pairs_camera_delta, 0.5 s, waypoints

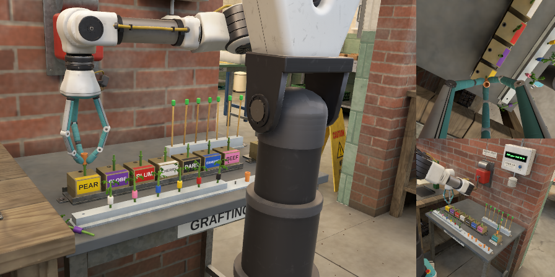R -287 45 918, -5 96 27, 60 24 -77, 6, tips 0 -8 199, 10 6 200, -6 4 199. Camera 401, 5 -96 -27

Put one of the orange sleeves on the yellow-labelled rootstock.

position x=+0 y=+1 z=+0 rotation rx=-0.1 ry=+0.0 rz=+0.0 grip=+4 thumb thumb_x=+0 thumb_y=-3 thumb_z=+0 index index_x=+1 index_y=+1 index_z=+0 middle middle_x=-1 middle_y=+1 middle_z=+0
